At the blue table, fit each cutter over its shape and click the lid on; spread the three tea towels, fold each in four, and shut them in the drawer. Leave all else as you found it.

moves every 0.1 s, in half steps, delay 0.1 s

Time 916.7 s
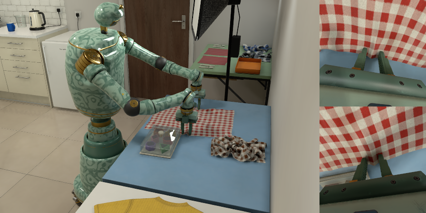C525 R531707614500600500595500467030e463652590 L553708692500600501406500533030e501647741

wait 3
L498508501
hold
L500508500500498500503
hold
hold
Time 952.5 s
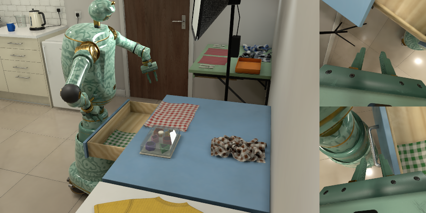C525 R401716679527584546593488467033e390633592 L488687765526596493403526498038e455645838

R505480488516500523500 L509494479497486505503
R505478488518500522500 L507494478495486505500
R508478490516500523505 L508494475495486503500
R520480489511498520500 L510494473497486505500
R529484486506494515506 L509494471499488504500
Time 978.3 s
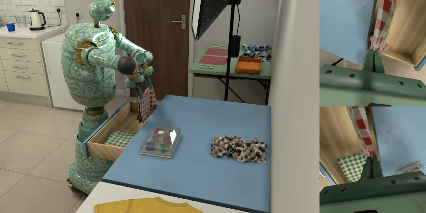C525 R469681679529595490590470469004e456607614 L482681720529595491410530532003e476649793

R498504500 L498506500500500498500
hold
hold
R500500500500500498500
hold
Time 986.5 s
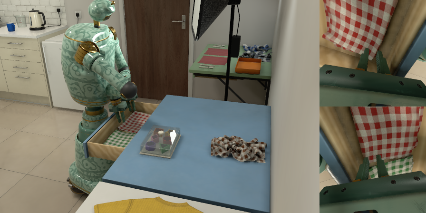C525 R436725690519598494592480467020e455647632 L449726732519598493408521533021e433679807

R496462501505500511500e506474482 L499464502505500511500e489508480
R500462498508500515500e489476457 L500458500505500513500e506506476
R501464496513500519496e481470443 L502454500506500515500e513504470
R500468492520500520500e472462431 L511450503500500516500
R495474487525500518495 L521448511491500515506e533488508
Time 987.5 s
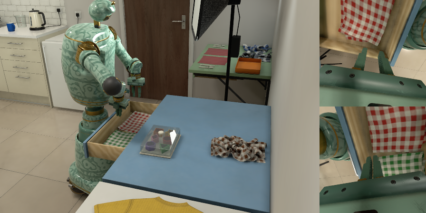C525 R432711683492595529593518467000e438630603 L458702736497599490406501533030e447673808

R486494479523504502500e419484459 L520482507
R490498486515502500500e451490478 L511492503
Re482496492
R500500500500500502500
hold
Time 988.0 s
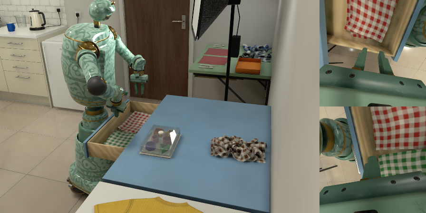C525 R430710679491590543592524468000e422625593 L462698738497599490406500533030e454668810

L498498500
hold
R496500499
R491498498501500498500 L502498501
R483498498505502497500 L505496503
R474498496507502496500 L505494505
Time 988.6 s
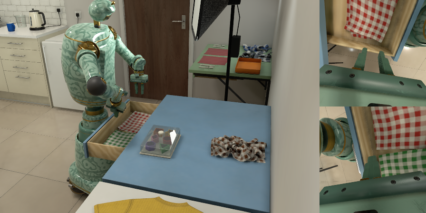C525 R429710679491590543592524468000e421625593 L463698738497599490406500533030e454667810

R466498494507502496500 L507492504502500500500
R459496494509502494500e439498487 L508490506501500498500
R459496492509502494500e434494486 L510490506
R457496493509504494500e444486490 L510490506
R459498492509504494500e450482492 L510490508502500500500
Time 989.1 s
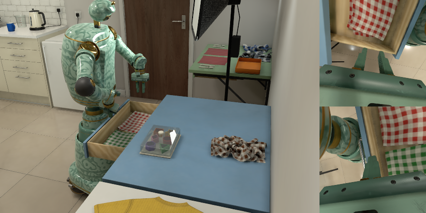C525 R420709677496587550592522468000e407624589 L465696739498600490406501533030e456666811

R459498494511502493500e453482494 L510490508
R459498494511502493500e453482495 L510490506501500498500
R459498492509502494500 L510490506
R465504492503502495500 L508490506
R474516494497500497500 L510490506502500500500
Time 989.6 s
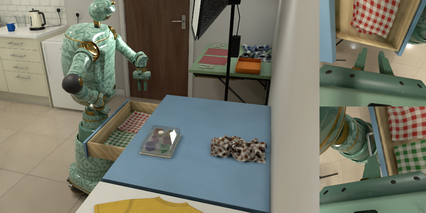C525 R408709675503582557593519468000e394619588 L468693741499600492406502533030e459663812

R484526494491500496500 L512490507501500498500
R493532496486498495500 L510492508
R497532497484498496500 L508490506
R501532496484498496500 L510490506502500500500
R510524491484498496500 L510490506501500498500
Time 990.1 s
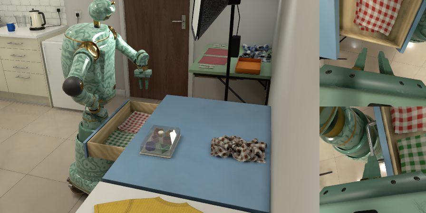C525 R404716674506586550594513467000e395624589 L470691742500600492406503533030e461660814

R519514487486500493500 L510490506501500498503
R529506486485500491500 L510490506
R538504486485500491500 L510490506
R545502484487500489500 L510490508
R557502481487500489500 L512492507501498498500
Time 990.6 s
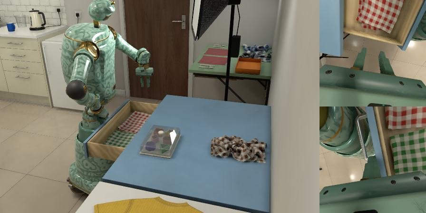C525 R408719671510592538594503467000e398628590 L473688744502600493406504534033e463657815

R561502480487502489500 L514492505
R561502480486502487500 L512490505
R561502480486502487500 L510490506
R561502480486500487500 L512492505501500498500
R563500480486500485500 L512492505
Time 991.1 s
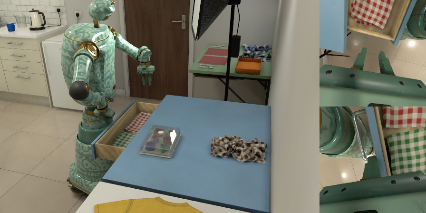C525 R420720667517595528594493466000e402630591 L476685746503600494406505533033e465655816

R563500480486500485500 L512490505e513480509
R563500480486500485500 L512490507e513478509
R563498480486500485500 L512492507501500498500
R561498480486502487500 L512492505
R563498480489502488500 L512490505
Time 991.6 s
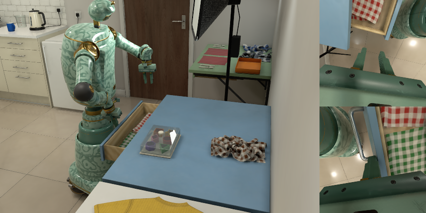C525 R433720662525595517593481467000e406632592 L479683748505600495406506533033e467650818

R563498480491500488500e523498502 L512490505502500500500
R561498480491500488500 L512492505
R561496480491500488500 L512492507
R561496480491500488500 L512490507500500498500
R563496480491502488500 L512490505501500498500
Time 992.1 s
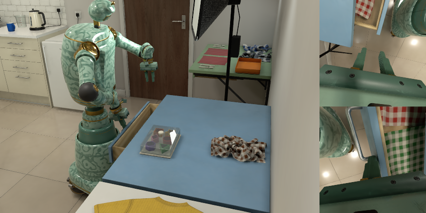C525 R445720658530595509591474468000e411633593 L482680749505600496406506533033e469648819

R563496480491502488500 L512492505
R561496480491500490500 L512492505
R561496480489500490500 L510490506
R561496480489500488500 L510490508501500498500
R561494480491500488500 L512492507
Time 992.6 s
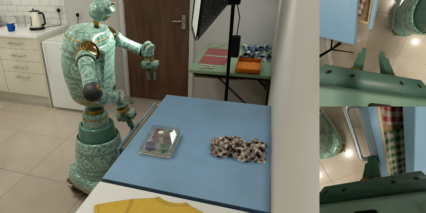C525 R458720654535594502589468468000e416633594 L485677751506600496406507533033e470645820

R557494481491502490500 L512492505
R549494483493500489500 L509494504
R538494488494500491500 L505496503
R529494491 L502496501
R523494492496500493500 L502498501
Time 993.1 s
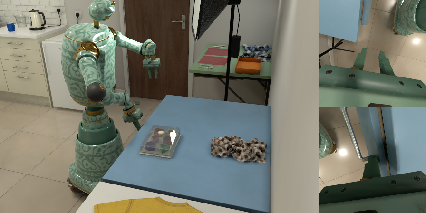C525 R467721651538592496587462469000e420634595 L487676752507600497406508533033e471643821

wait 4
L502500500
hold
L502502500
hold
L502500500
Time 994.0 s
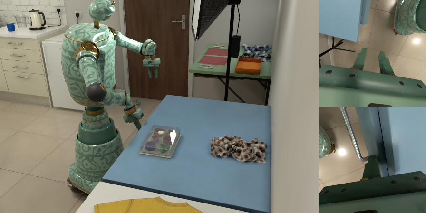C525 R468721650539592495587462469000e420634596 L487676752508600497406508533033e471643821

hold
R514492497499498494500
R508488498
R500478500499498496510e499488496
R487462505498498500508e498480492
R482450509500498506509
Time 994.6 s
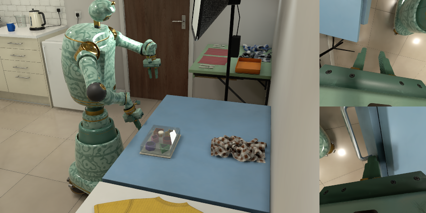C525 R468719650539592496587461469001e420633595 L488676752507600497406508533033e471643821

R484436508501500512500
R491428506503500518505
R500424506501500520500
R506424507501502518500
R516426504500500515500
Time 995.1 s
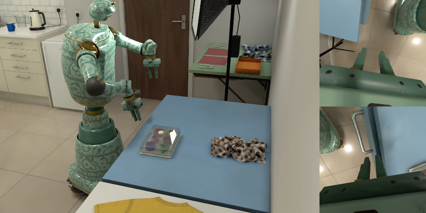C525 R465702652528596497591473469015e420625593 L488676752507600497406508533033e471643821

R523428502499500511504
R530428503498500509500
R530432503498500507500
R525442502497502505500
R519456501499502504500
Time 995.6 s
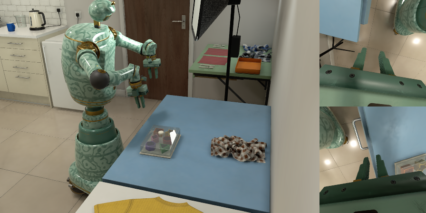C525 R472682653518598496593482469019e426616593 L488676752507600497406508533033e471643821

R513472501499500502500
R508484500
hold
hold
hold
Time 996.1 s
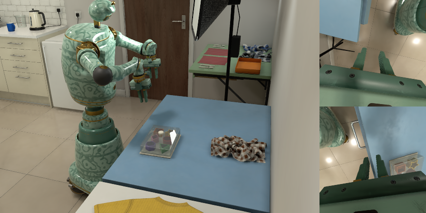C525 R475675653516599495593483468019e429613594 L488676752507600497406508533033e471643821

B501499500
B503495498
B506491496
R499500496 B509486495
B512482494
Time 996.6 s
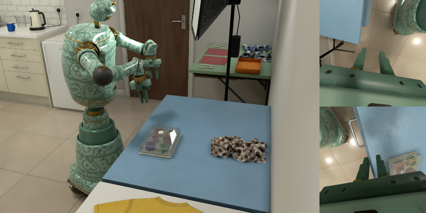C525 R476675650516599495593483468019e430613592 L489676749508600497406508534033e472643818

B514479492
B517475491
B519471490
B521468488
B522466487
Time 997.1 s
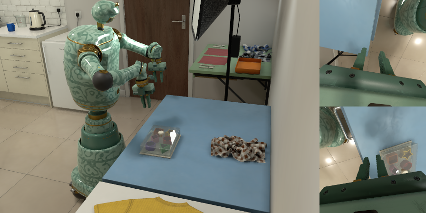C525 R480675632516599494592483465019e432613577 L497676730507600497407508537033e482643802

B524463486
B526461486
B527460485
B527459485
B527458485
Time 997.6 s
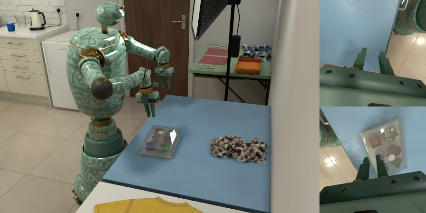C525 R486675604515599493590483459019e435613553 L508676701507600496410508542033e496643775

L498498501501500497500 B527458484
B527458484
L500500500500500500500 B527459485
B527460486
L498498501 B525462486
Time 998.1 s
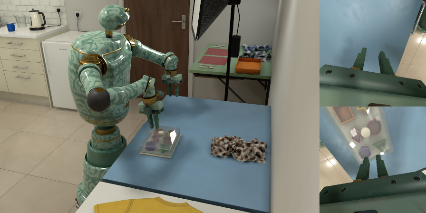C525 R490675574515599492587483454019e436613525 L518676669508600496412508547033e511643743

B523464486
B522466487
B521469489
B518473490
B516476491
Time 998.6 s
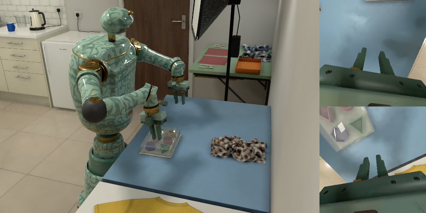C525 R492675548515599492585483450019e436613502 L525676643507600496415508551033e522643716

B513480493
B511484494
B508488495
B505492497
hold
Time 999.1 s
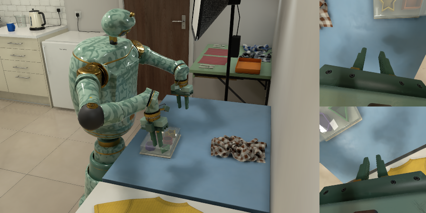C525 R493675536514599491584483448019e435613489 L528676629507600496416508553033e527643701

hold
L499500503
hold
hold
hold
